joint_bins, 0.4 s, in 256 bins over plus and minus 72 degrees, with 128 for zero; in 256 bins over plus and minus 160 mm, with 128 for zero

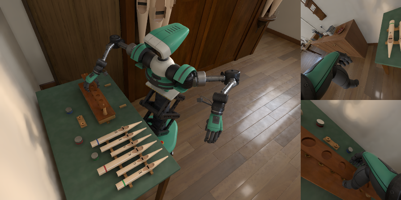R joints 70 93 -62 130 60 -67 56, 452 -351 156, 0 -2 -100, 98 -21 0, 65, tips 16 5 124, 21 85 126, 4 86 126, -13 85 122, -28 84 110. L joints 85 133 -60 125 93 -67 28, 303 537 282, 0 -1 -100, -87 -49 0, 62, tips 15 -9 125, 21 -85 126, 4 -86 125, -12 -86 122, -26 -84 111. Torso joints 217. Base. Camera 964 640 1093, -56 -44 -70, -67 74 6

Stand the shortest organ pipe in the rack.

129 128 130 128 131 126 127 182 128 129 128 128 128 128 128 128 128 128 128 128 128 129 128 128 128 128 128 128 128 128 164 128 128 128 128 128 128 128 128 128 128 128 128 128 128 128 128 128 128 128
